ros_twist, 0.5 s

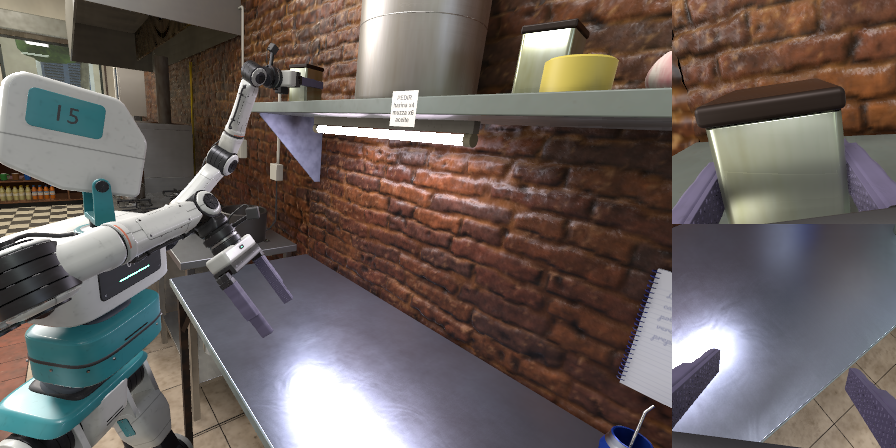R 521 -69 1148, 63 -1 -78, 0 -100 0, 128. L 409 628 1668, 49 87 0, 87 -49 0, 84. Camera 714 -694 1522, -13 96 -26, 99 15 7

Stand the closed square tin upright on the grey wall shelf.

right_twist: {linear: {x: 0.000, y: 0.000, z: 0.000}, angular: {x: 0.00, y: 0.00, z: 0.00}}
right_gripper: {position: 0.128}
left_twist: {linear: {x: 0.001, y: 0.001, z: 0.006}, angular: {x: 0.01, y: 0.00, z: 0.00}}
left_gripper: {position: 0.110}
